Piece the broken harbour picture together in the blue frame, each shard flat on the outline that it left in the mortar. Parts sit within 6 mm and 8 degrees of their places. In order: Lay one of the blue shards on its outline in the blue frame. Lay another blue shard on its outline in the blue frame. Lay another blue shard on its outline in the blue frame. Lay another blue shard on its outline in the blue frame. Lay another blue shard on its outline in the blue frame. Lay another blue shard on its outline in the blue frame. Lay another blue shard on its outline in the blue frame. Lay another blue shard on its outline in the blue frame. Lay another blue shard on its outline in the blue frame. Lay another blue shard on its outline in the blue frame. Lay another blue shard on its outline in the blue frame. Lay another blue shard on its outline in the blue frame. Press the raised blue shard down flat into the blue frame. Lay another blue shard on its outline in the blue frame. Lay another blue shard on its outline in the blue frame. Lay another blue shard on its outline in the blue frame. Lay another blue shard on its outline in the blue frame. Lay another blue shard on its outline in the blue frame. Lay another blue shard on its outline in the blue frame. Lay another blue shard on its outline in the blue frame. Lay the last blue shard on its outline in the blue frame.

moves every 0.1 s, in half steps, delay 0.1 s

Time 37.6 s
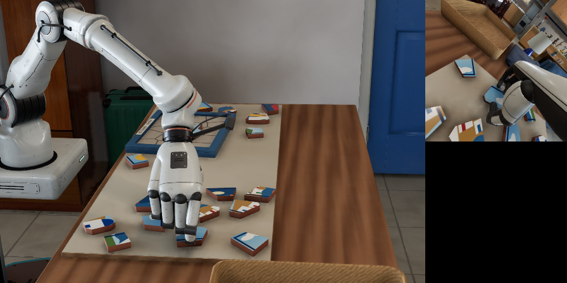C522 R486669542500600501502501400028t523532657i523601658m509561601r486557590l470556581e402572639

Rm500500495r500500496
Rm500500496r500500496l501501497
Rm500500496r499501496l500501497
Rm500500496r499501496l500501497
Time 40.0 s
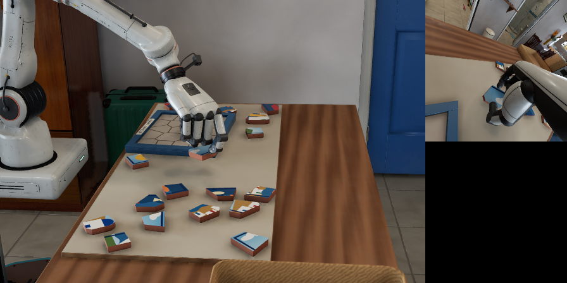C522 R491657631500600498569499428029t523532658i523601658m509564589r486560580l469560572e370550675

R505502621504472500500
R505502621504472500500
R507500620503472501500
R508504621503472501500
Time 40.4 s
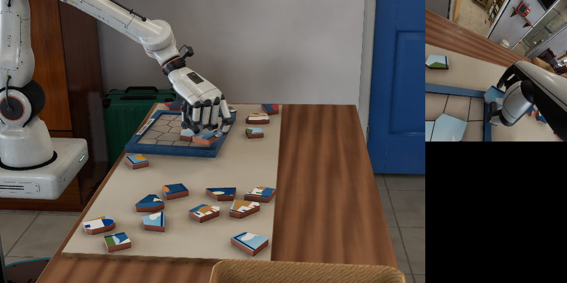C522 R492657657500600498583499444029t523532658i523601658m509564589r486560580l469560572e364549678

R507506620504472500500
R506508613504470500500
R503512601503470501500
R504514578503476501500
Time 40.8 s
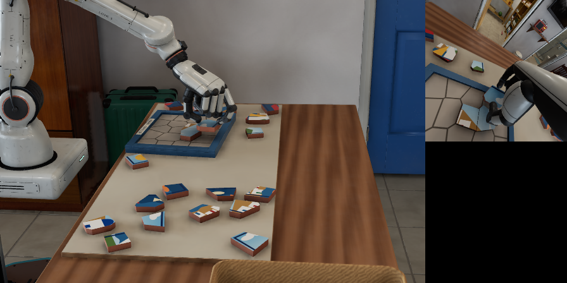C522 R493658682500600498593499464029t523532658i523601658m509564589r486560580l469560572e364549679

R504512553504484500500
R500508530504490500500
R500504512
hold
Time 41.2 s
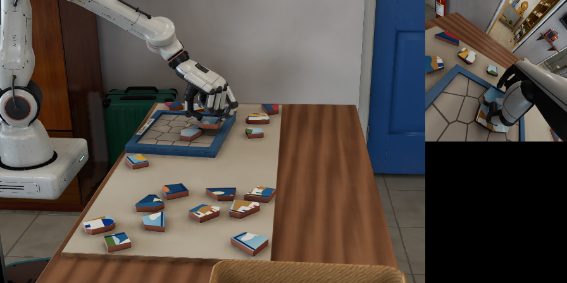C522 R494660692500600499597500474029t523532658i523601658m509564589r486560580l469560572e366549680

hold
hold
hold
hold
R498500497
